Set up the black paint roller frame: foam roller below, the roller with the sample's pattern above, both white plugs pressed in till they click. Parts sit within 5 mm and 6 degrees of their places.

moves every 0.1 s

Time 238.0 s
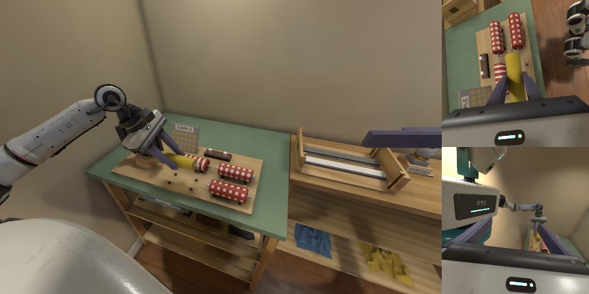C538 R551538277401507510509492599128e615581212 L466598350546588510470526408041e386566291

L499446501
L494449505
L486454510
L474467517
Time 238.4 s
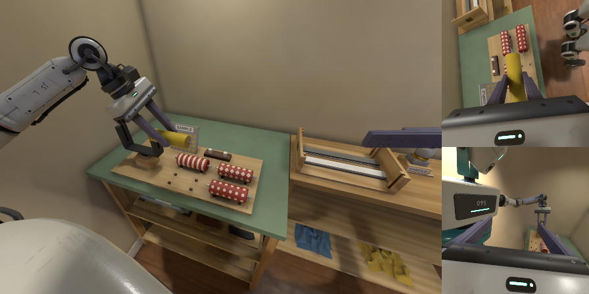C538 R551538277401507510509492599128e615581212 L461577353546588510470526408041e385552296

L464480523
L458491527
L455498529
L454502530500500501500
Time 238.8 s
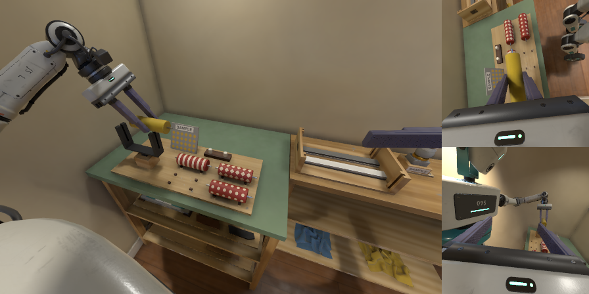C538 R551538277401507510509492599128e615581212 L443573364547588509470526408041e385549296

L454503530
L458504528
L465506523501501501500
L478509515
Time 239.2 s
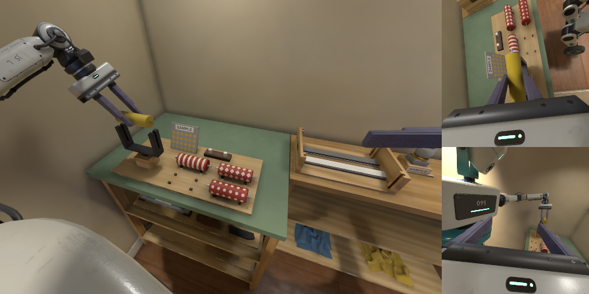C538 R551538277401507510509492599128e615581212 L428574374547588509468526409041e385537297

L490511507
L497509502
hold
hold
hold
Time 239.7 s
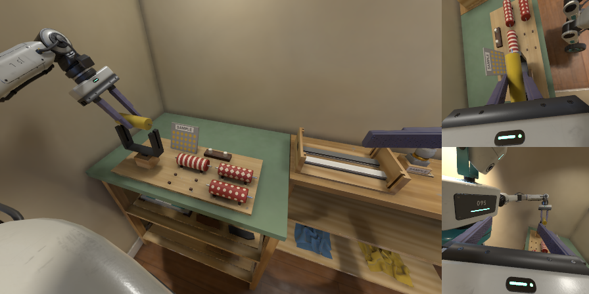C538 R551538277401507510509492599128e615581212 L425577375546588509468526409041e386536297

L501502500500499500500
L501504499
L501508499
L500511500
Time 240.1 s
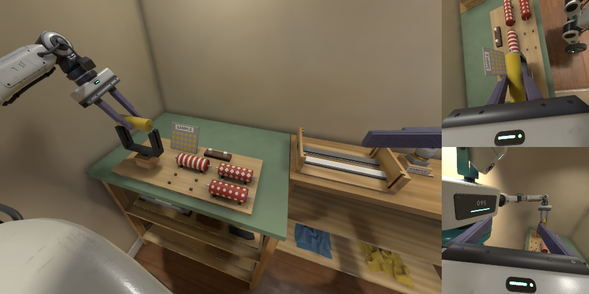C538 R551538277401507510509492599128e615581212 L425579375546588510469526409041e385539297

L500511500
L500510500
L500508500
L500506500
